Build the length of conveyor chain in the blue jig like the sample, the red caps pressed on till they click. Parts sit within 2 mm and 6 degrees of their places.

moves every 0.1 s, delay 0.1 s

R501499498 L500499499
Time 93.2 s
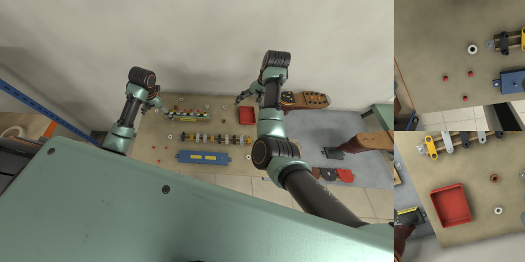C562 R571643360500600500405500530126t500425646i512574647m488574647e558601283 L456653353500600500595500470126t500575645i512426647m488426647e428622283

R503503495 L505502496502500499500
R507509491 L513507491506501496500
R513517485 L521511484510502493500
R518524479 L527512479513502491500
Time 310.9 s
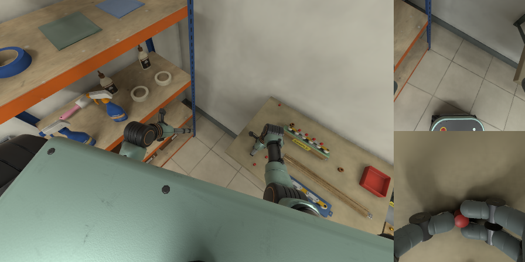C562 R589707325500600500567500574004t500488629i512509630m488509631e568622253 L479648333535578552593480468126t500575645i512426647m488426647e433622230

R500495500
R504487494
R511478484500500499500
R521475474i500497499
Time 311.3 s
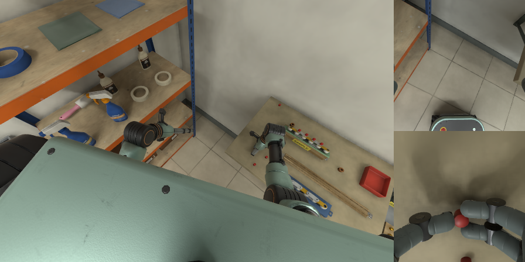C562 R591702323500600500567500574004t500488629i512509630m488509631e568624249 L479648333535578552593480469126t500575645i512426647m488426647e433622229

R530478464t500503499m500497498
R534484460
R534487459
R534488460500500499500m500498499
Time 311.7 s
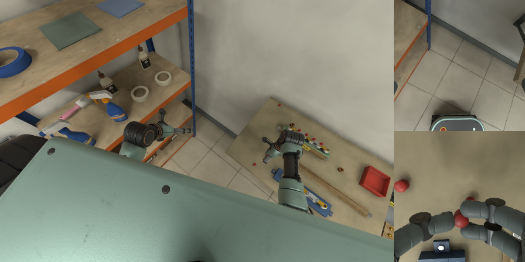C562 R602695310501600500567499574004t500488629i512509631m488508630e574626238 L479648333535578552593480468126t500575645i512426647m488426647e432622230

R534487460
R534488459
R534491459
R535495458
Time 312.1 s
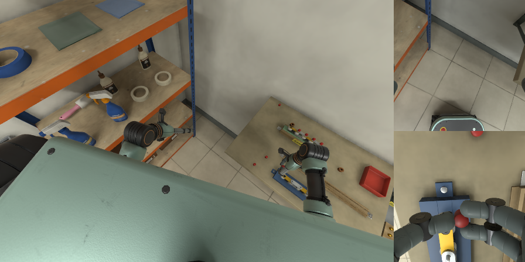C562 R618691291502600500567498574004t500488629i512509631m488508630e591623216 L479648333535578552593480468126t500575645i512426647m488426647e432622230

R534497459
R534499459501500499500
R532502461
R527506466
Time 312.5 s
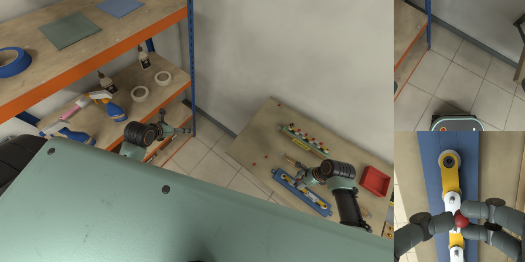C562 R631691275503600501567497574004t500488629i512509631m488508630e604612202 L479648333535578552593480468126t500575645i512426647m488426647e432622230

R520509475
R511508485
R504503494
hold
